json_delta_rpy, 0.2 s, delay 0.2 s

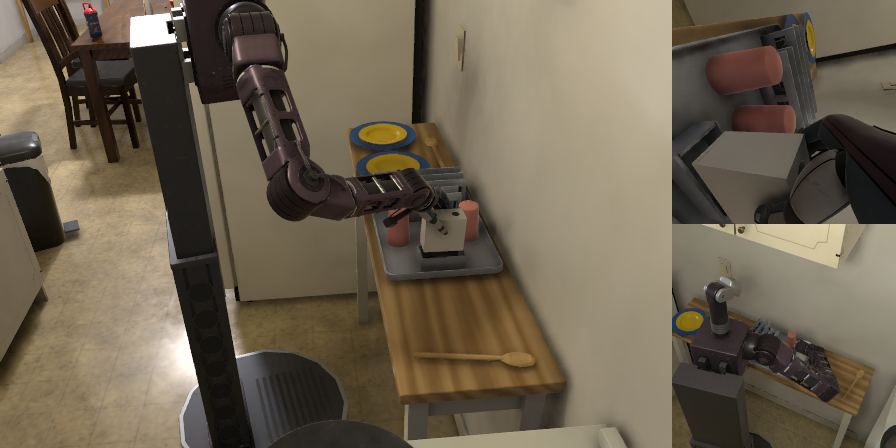R 432 -250 122, 56 -12 -82, 21 98 0, 39, tips 12 13 105, 18 64 105, 3 65 105, -10 65 102, -23 63 92. Base. Camera -74 -1303 871, 21 82 -54, 96 -27 -4

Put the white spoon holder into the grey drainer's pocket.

{"arm": {"position": {"x": 0.1, "y": 0.4, "z": -0.3}, "grip": 0.30}}
